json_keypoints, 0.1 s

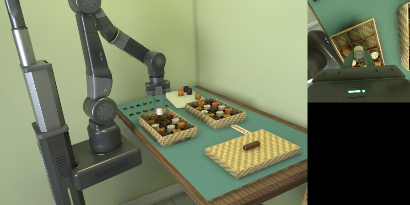R 331 -47 109, 3 5 -100, 91 -41 0, 34. Base. Camera -274 -1042 554, 47 81 -34, 84 -53 -10
{"arm": {"points": [327.4, -52.8, 229.3, 305.8, -35.6, 109.4, 355.3, -57.7, 109.5]}, "base": [0.0, 0.0, 0.000]}

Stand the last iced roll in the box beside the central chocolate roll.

{"arm": {"points": [325.6, -55.4, 218.1, 303.6, -39.0, 98.2, 352.9, -61.1, 98.3]}, "base": [0.0, -0.1, 0.000]}
